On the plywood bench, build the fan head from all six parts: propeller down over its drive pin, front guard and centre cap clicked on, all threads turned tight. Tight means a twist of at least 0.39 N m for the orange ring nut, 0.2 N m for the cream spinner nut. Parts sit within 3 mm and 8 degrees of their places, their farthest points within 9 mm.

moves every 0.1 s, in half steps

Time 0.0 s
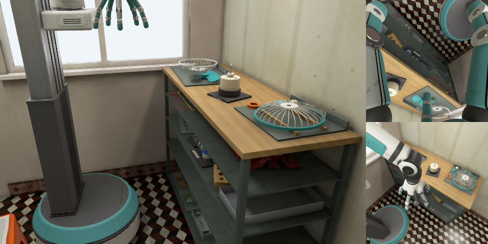C524 R446524524500600500488500599158t500410647i585472647m553573647r447573647l415472647e391405589

R498498501
B502498501
B509492503
B518484506
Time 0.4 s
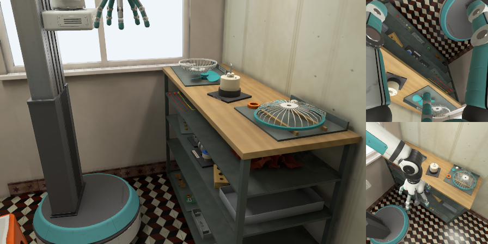C524 R448523523500600500487500599158t500410647i585472647m553573647r447573647l415472647e393405588

B527477509
B535471512
B541465514
B545461516
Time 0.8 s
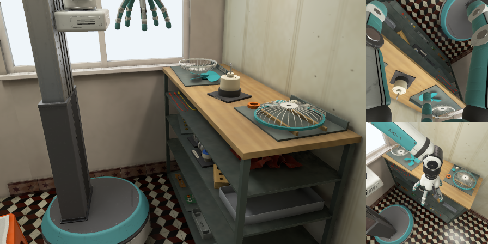C524 R470524515500600500483500599158t500410647i585472647m553573647r447573647l415472647e409406579

B548459517
B550458517
B549458517
B547460517
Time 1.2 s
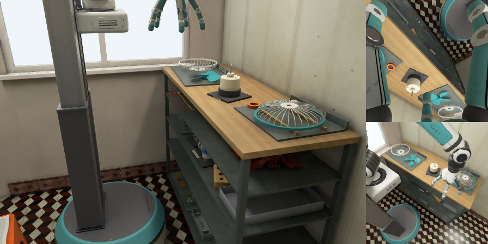C524 R498524506500600500478500598158t500410647i585472647m553573647r447573647l415472647e434405566

B543463515
B538468513
B531474511
B523480509
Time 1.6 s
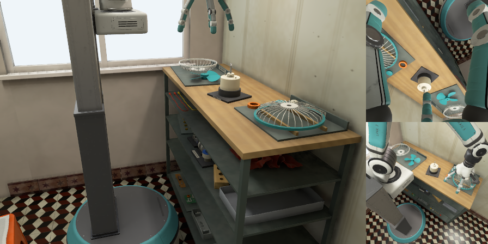C524 R520524500500600500474500597158t500410647i585472647m553573647r447573647l415472647e454405558

B515487505
hold
hold
hold
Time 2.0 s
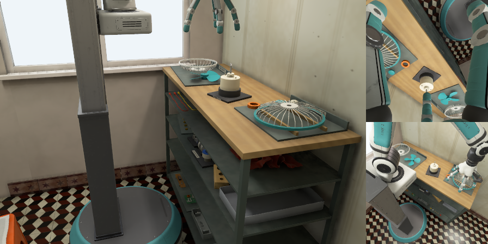C524 R522524499500600500474500597158t500410647i585472647m553573647r447573647l415472647e458405556

hold
hold
hold
R500500500
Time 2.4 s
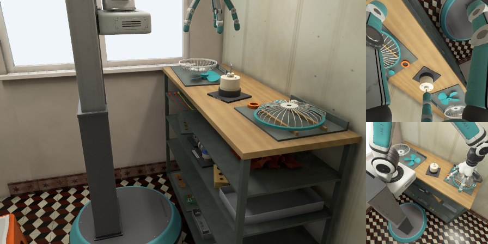C524 R522524499500600500474500597158t500410647i585472647m553573647r447573647l415472647e458405556

hold
hold
R498502501
R498512501e500514500
R498526501e498528501
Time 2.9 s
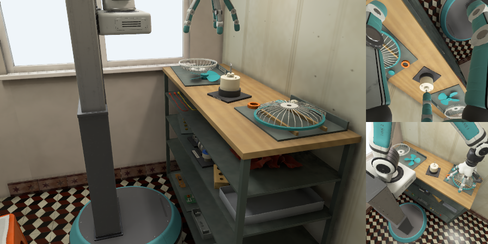C524 R522525499500600500474500597158t500410647i585472647m553573647r447573647l415472647e459406555

R498538501e500540500
R500548500e503544497
R500552500e505546496
R498546501e502544499
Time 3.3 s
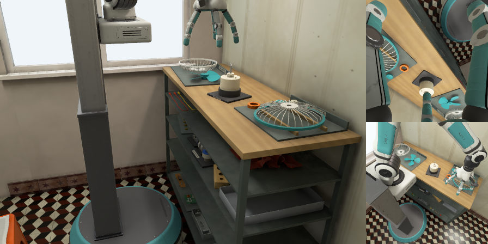C524 R522536499500600500474500597158t500410647i585472647m553573647r447573647l415472647e459416555

R498542501e500542500
R498540501e500542500
R498538501e498542501
R498538501e498542501
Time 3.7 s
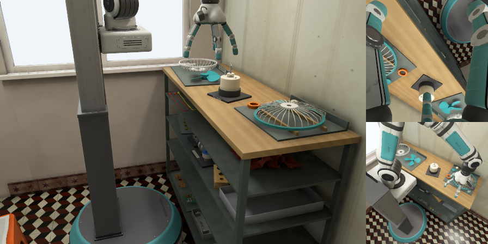C524 R522545499500600500474500597158t500410647i585472647m553573647r447573647l415472647e459425555

R498538501e500542500
R498540501e500540500
R500540500e500540500
R498532501e497540503
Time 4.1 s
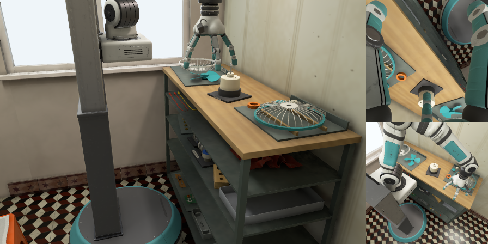C524 R522554499500600500474500597158t500410647i585472647m553573647r447573647l415472647e459434555

R498520501e494532505
hold
hold
hold
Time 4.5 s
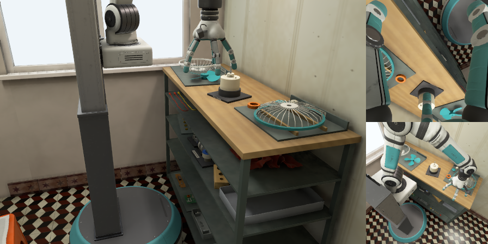C524 R522556499500600500474500597158t500410647i585472647m553573647r447573647l415472647e458438556

hold
hold
R499502512500502500500
R499504527500504500500
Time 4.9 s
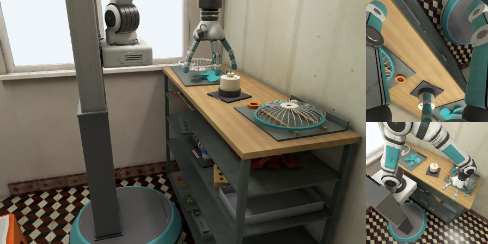C524 R522557500500600500475500597158t500410647i585472647m553573647r447573647l415472647e458438556

R500504544500504500500
R502506561500506500500
R499510580500508500500
R499512593500508500500
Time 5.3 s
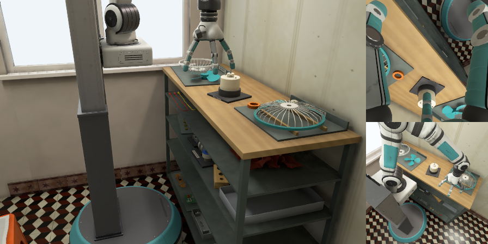C524 R523558510500600500478500598158t500410647i585472647m553573647r447573647l415472647e456436561

R500512601500506500500
R502512605502506499500
R502514605502506499500
R501514603502506499500
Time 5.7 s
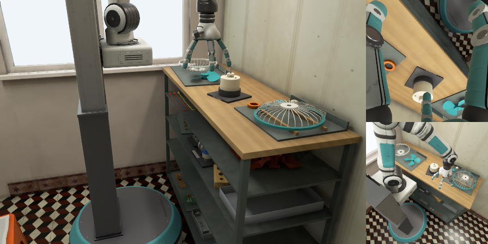C524 R523561535500600499484501599158t500410647i585472647m553573647r447573647l415472647e451435568

R501514603502508499500
R502514605502508499500
R502514605502506499500
R501514603502506499500
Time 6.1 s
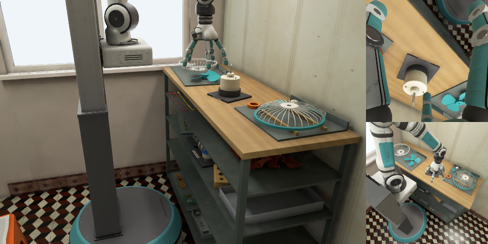C524 R524565558500600499489501599158t500410647i585472647m553573647r447573647l415472647e449434572

R501512603503508501500
R502512605503508501500
R502514605502506499500
R504514604502506499500
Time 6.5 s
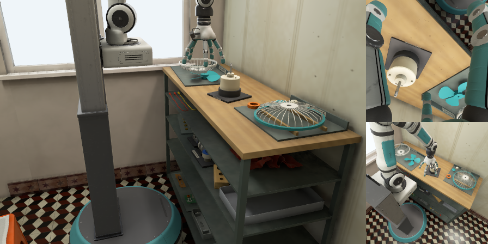C524 R524568581500600499495501600158t500410647i585472647m553573647r447573647l415472647e451435575

R503514602503508501500
R503514602503508501500
R504514604502506499500
R502514605502506499500
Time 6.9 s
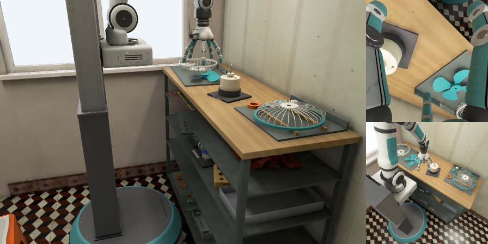C524 R525570601500600499500501600158t500410647i585472647m553573647r447573647l415472647e457436580

R502512605502506499500
R504512604503506501500
R503514602503508501500
R503514602502508499500
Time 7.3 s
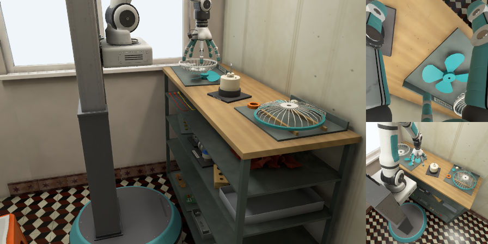C524 R525574627500600499506501600158t500410647i585472647m553573647r447573647l415472647e464439589

R503512602502506499500
R503512602502506499500
R503512602503508501500
R501512603503508501500
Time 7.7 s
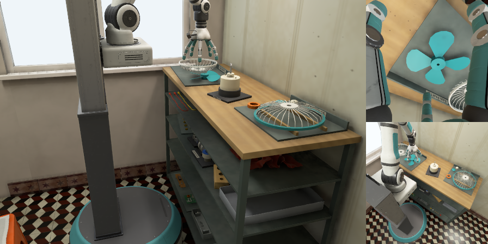C524 R526577649500600499511501599158t500410647i585472647m553573647r447573647l415472647e470444601

R501514603502506499500
R501514603502506499500
R500512601502506499500
R500512601502506499500
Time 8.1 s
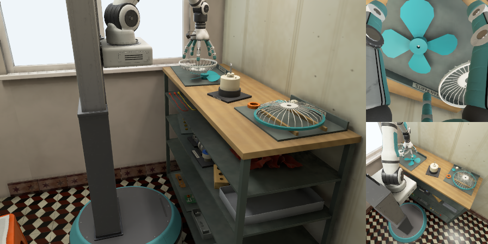C524 R527580672500600499516501599158t500410647i585472647m553573647r447573647l415472647e474452614

R500512601502508499500
R501512603502508499500
R503512602502506499500
R502512600503506501500
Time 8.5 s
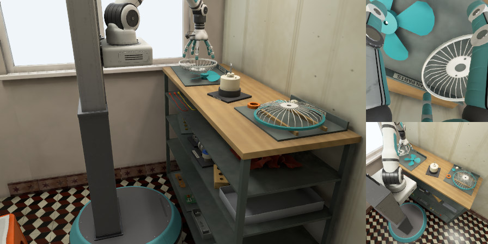C524 R527584695500600499521501598158t500410647i585472647m553573647r447573647l415472647e477464627

R500512601503508501500
R500514601502508499500
R500518597502506499500
R501522592502506499500
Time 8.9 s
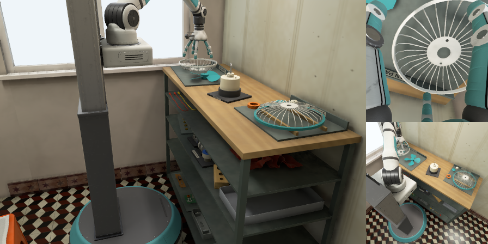C524 R528587715500600499526501597158t500410647i585472647m553573647r447573647l415472647e479480640

R499528575502508499500
R499530555502506499500
R501528530502506499500
R501522511
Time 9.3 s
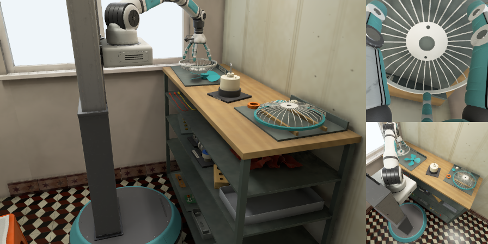C524 R528594731500600499531501595158t500410647i585472647m553573647r447573647l415472647e480497647

R500512500
hold
hold
hold
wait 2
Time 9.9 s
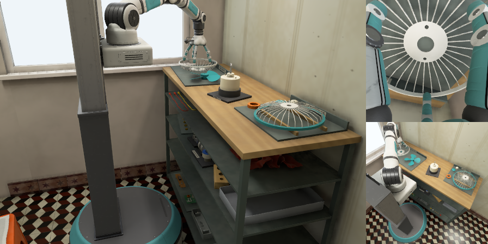C524 R528596731500600499532501595158t500410647i585472647m553573647r447573647l415472647e481498648

R496494495
hold
hold
hold
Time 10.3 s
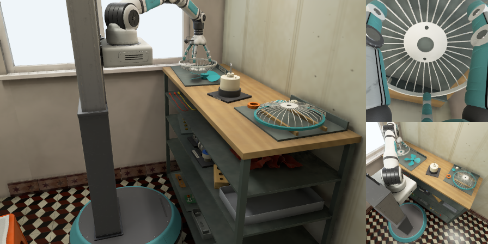C524 R528596731500600500532500595158t500410647i585472647m553573647r447573647l415472647e480498647

R499506494
R501516493502502499500
R499530494
R498536496
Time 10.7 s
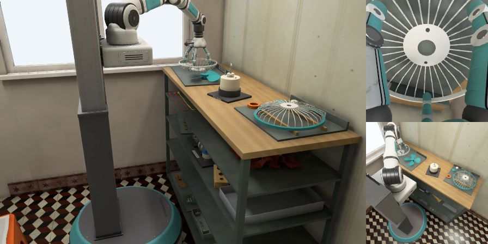C524 R528601730500600500533500595158t500410647i585472647m553573647r447573647l415472647e481499648

R498532496
R498522496
R498510496
hold
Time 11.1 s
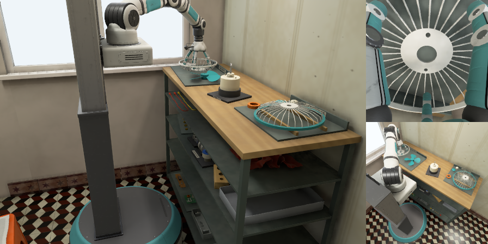C524 R528605730500600500533500595158t500410647i585472647m553573647r447573647l415472647e481502648

hold
Rt500491495i507498496m505506496r495506496l493498496
Rt500477486i515495492m509512492r491512492l485495492
Rt500476484i516495491m509513491r491513491l484495491
Rt500482486i514495490m509512490r491512490l486495490
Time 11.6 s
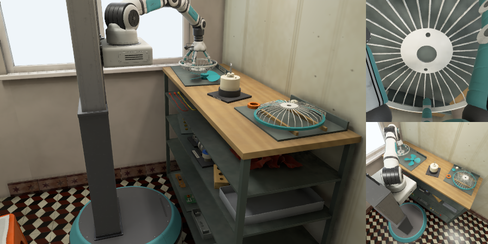C524 R528605730500600500533500595158t500388633i599468639m561584639r439584639l401468639e481502648

Ri511496491m508511490r492511490l489496491
Ri510497492m506509492r494509492l490497492
Rt500497498
Rm504505495r496506494
Rt500496498i504499497m505506494r495507494
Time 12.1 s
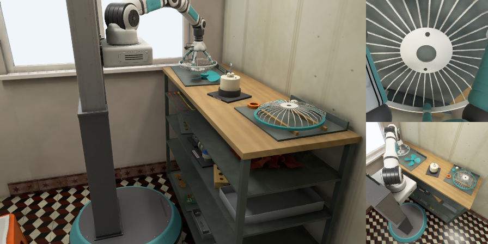C524 R528605730500600500533500595158t500385630i608465633m565590634r435590634l393465633e481502648

Rl495499496
Rm506506494r494507493
Rm506507493
R499496498i503499497r495506493
R499486498
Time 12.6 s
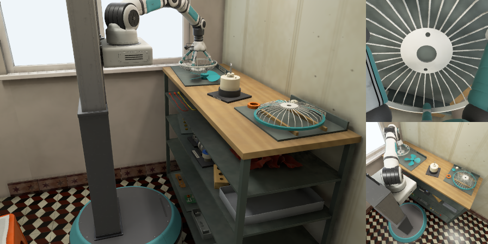C524 R528605730500600500533500595158t500385631i608465633m566591634r434590634l393465633e481502648

R499472498502498499500
R499452498502494499500
R499438494500488500500
R501434478500480500500
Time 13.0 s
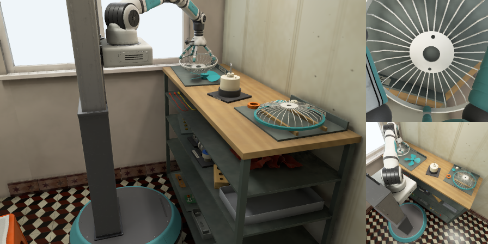C524 R529595730500600500526500597158t500381628i610464631m570595629r431595629l389465630e481497647

R506442460500476500500m500500499r500500499l499499498
R512452435500474500500m498498501r501499501
R517460417500474500500m498498502
R511472442l499499499
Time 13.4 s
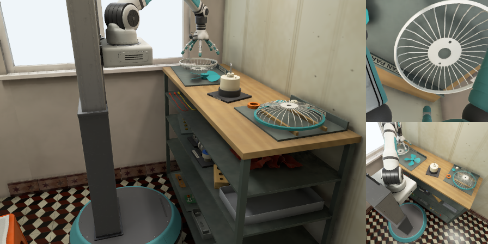C524 R532585716500600501508499600158t500381628i610464630m568594630r432594630l391465631e481480639

R503488477498496501500
R497500499
hold
hold
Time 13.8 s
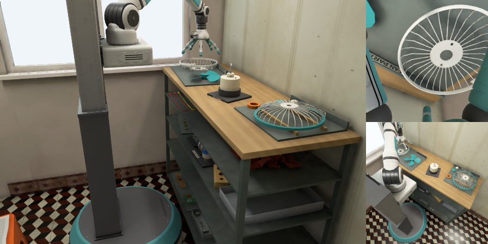C524 R532585716500600500507500600158t500381628i610464630m569594630r432594630l390464630e481479638

hold
R498498505500508500500t500529519i475508516m484478516r516479516l524508516
R495502518500518500500r516479516
R493506532500520500500i479507513m487482513r513482513
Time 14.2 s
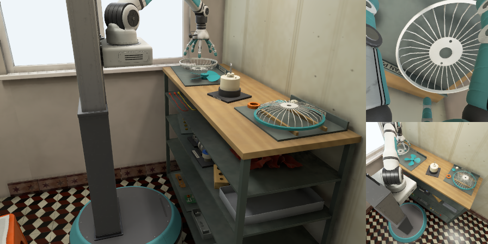C524 R531586719500600500516500599158t500405644i591471643m556577643r444578643l408470643e481481639

R493508543502520499500
R492514554502520499500r502497502
R490518560500520500500l502501501
R490524551500512500500
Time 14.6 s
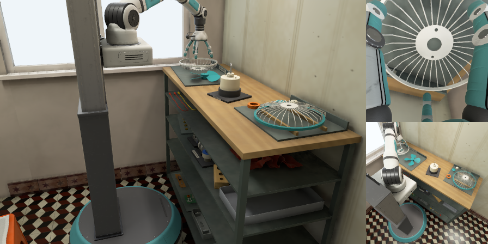C524 R530590731500600499530501595158t500410647i586472646m553573646r447573646l414472646e481493646

R494526536
R495524518
R497518503
R499508498
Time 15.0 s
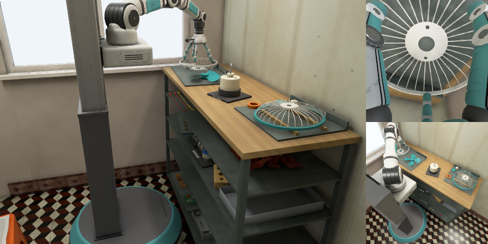C524 R529595735500600500530500595158t500410647i586472646m553573646r447573646l414472646e481503649

hold
hold
R498498496
R498500496
R498508496
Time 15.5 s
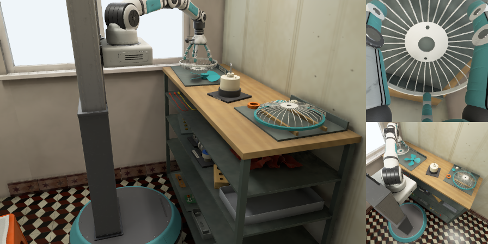C524 R529596735500600500530500595158t500410647i586472646m553573646r447573646l414472646e481504649

R498518496
R498530496
R498538496
R498536496
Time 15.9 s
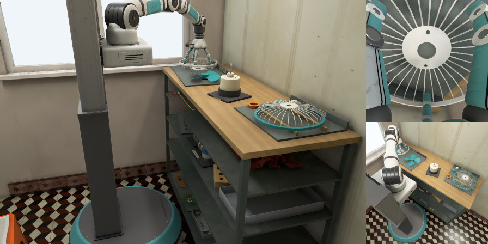C524 R529603735500600500530500595158t500410647i586472646m553573646r447573646l414472646e481508650

R498524496
R498512496
hold
R497496497
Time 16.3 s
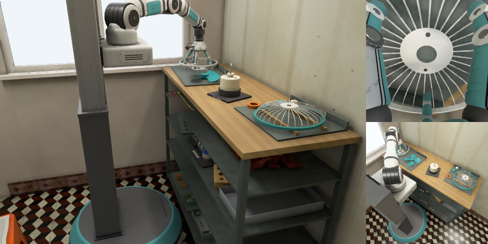C524 R529606735500600500530500595158t500410647i586472646m553573646r447573646l414472646e482510650

hold
Rt500488494i507497497m504506497r495506497l492497496
Rt500476485i516495491m510513491r490514491l485495491
Rt500477484i516495491m510513491r490513491l484495491
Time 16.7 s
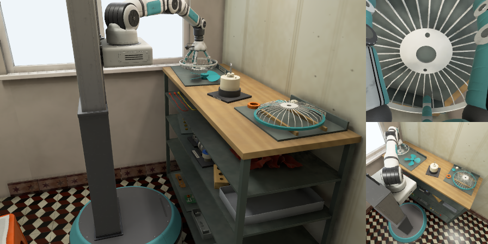C524 R529606735500600500530500595158t500393637i595469642m559580642r441581642l405469642e481510650

Rt500484487i514496491m509512491r492511491l486496491
Ri512496490m508511490r493510491l487496490
Ri509497492m506508492r494508492
Rt500497498
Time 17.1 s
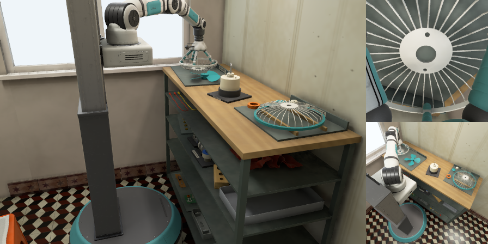C524 R529606735500600500530500595158t500384629i608465632m566590634r435590634l392465632e481510650

Rr496505495
Ri505498496m503505495l497499497
Rm504507494r494507494l496498497
Rr494507493l495498496
Ri506497495r493507492l494497495
Rm506507492r495505493l493497494
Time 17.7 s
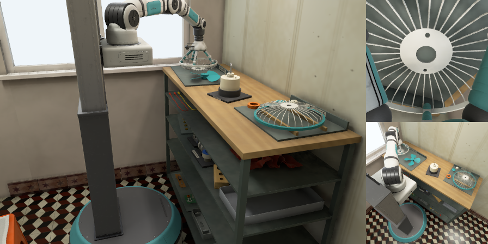C524 R529606735500600500530500595158t500385630i608466633m565591634r434591634l392465632e481511650

R498496496
R498486496
R498472496i503498497m504504496r497505496l499500498
R498450496502494499500m505505495r496506495
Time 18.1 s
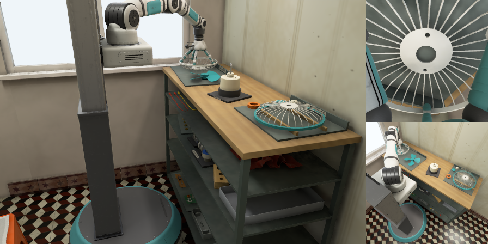C524 R529604735500600500530500595158t500385630i608465633m566591633r434590633l392465633e481509650

R500438491502488499500m506506494r496506494l500500499
R503434472500482500500r494507492l501500500
R508442450500476500500i503498497m504505494l499499499
R512448426500474500500i503498497m502502497r493505494l496498497
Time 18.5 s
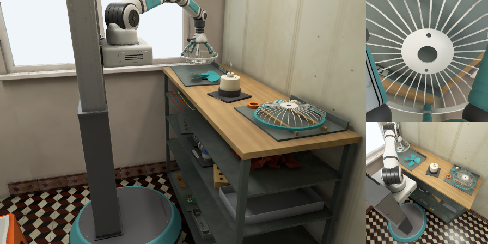C524 R530592730500600500517500599158t500386631i608465632m567592633r435592633l393465633e481494646

R517452408500476500500
R520456400500476500500
R519462399498474501500i505499496m502503497r499503497l495499496
R518464399498474501500i506499495r501502497l494499495
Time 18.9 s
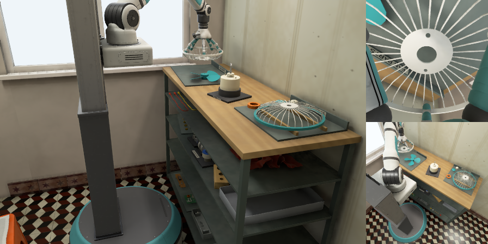C524 R535583709500600501497499600158t500386631i607465633m566591633r433591634l392464632e481474634

R519464399498476501500i507499494m502504496r502502498l492500494
R519464397500476500500i507500494r502502499
R519464397499474498500i507501495m502505496r499504498l492501494
R519464397497474499500m502507495r497504497l491501494
